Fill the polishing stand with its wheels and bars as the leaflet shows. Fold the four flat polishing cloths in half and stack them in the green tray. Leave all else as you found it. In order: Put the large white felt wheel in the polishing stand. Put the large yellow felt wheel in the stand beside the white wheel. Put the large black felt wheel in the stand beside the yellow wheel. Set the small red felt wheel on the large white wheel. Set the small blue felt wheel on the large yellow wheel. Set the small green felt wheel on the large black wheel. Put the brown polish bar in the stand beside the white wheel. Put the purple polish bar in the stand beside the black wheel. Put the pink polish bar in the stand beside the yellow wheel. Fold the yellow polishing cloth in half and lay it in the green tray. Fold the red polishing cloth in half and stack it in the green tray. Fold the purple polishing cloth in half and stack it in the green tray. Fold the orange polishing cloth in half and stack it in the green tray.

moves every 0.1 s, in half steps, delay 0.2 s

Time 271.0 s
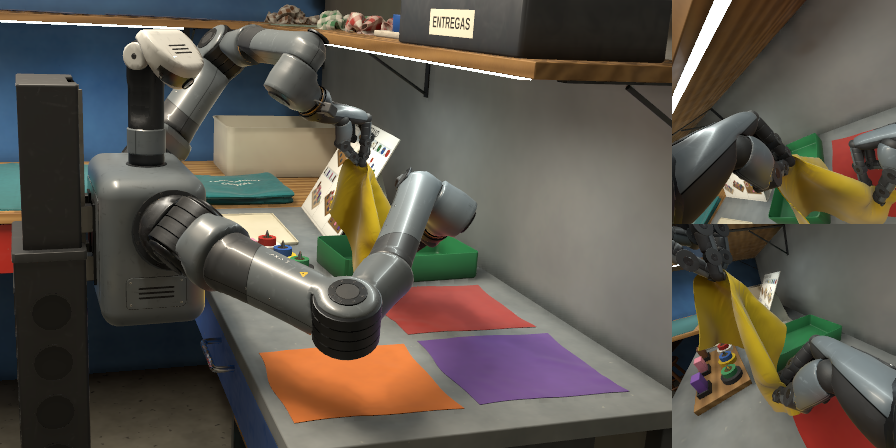C513 R526603637434569530540499591000t517535624i524550625m506549626r486543557e507596524 L514563652524594523430533437000t514455619i523453623m506441621r486457556e442519703

R519480496498506486500 L498502516502496504500
R518480498498504484500 L498504518500496502500
R518480500498504486500 L500506518500496502500
R518480502496504485500 L500506518500496502500
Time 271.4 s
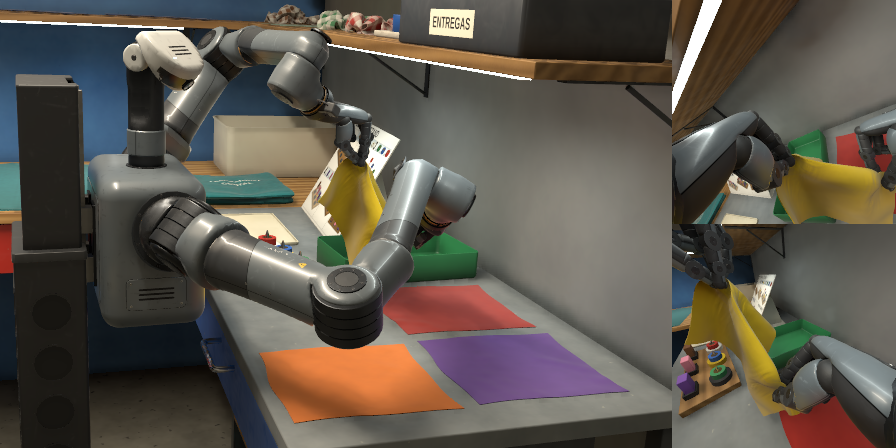C513 R530600636443576531544496590000t516535624i524550625m506549626r486543557e507591523 L513563655521595525431532435000t514455619i523453623m506441621r486457556e441520704

R518482504496504483500 L500506516500494502500
R517482506498504484500 L500508516500494502500
R517482508498504484500 L500510518500496502500
R517484508496504483500 L500510518500496502500
